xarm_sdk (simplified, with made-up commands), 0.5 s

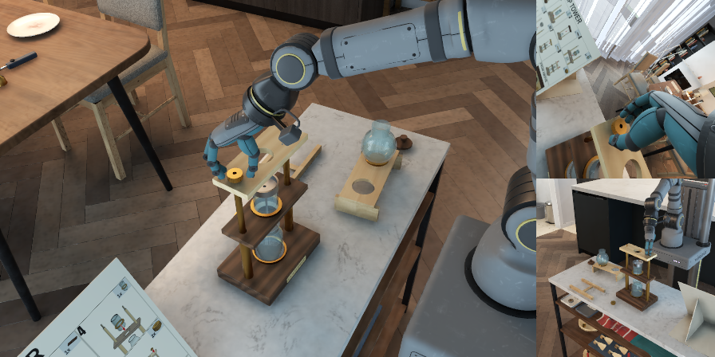R 489 133 308, -2 -1 -100, 90 43 -2, 32, tips 12 17 105, 18 62 105, 3 62 105. Base. Camera 117 589 843, 41 -60 -69, -85 -52 -5
arm.set_servo_cartesian([489.1, 132.9, 308.4, -179.0, -0.1, 115.7])
arm.set_gripper_position(342)
arm.move_thumb(12.5, 16.7, 104.8)
arm.move_index(17.5, 61.8, 105.4)
arm.move_middle(3.3, 61.7, 105.2)
base.move(0.0, 0.0, 0.0)

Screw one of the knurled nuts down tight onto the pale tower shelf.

arm.set_servo_cartesian([490.4, 133.4, 309.3, -179.7, 0.0, 183.1])
arm.set_gripper_position(347)
arm.move_thumb(12.6, 16.8, 104.8)
arm.move_index(17.5, 62.5, 105.3)
arm.move_middle(3.3, 62.3, 105.1)
base.move(0.1, -0.2, 0.0)
